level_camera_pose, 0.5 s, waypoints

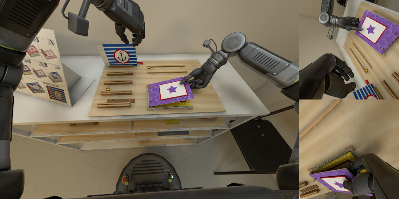R 155 338 323, -91 24 -35, 25 97 0, 3, tips 14 37 125, 25 55 125, 6 55 126, -10 43 56, -22 42 51. L -67 174 372, -18 82 54, -98 -16 -9, 9, tips 15 -35 124, 21 -59 126, 4 -59 125, -12 -60 122, -28 -62 109. Base. Head -3 47. Camera 1269, 1 82 57, 100 -1 0
R539585331409524465525597500003t500500500i500500500m500500500r500500500l500500500 L483544343482582554402484491009t500500500i500500500m500500500r500500500l500500500 B500500500 E500500

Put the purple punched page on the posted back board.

R539584331409523465525597500014t501496499i499507500m500507500r500498506l500498505 L483543343481582553402484491010i500501499
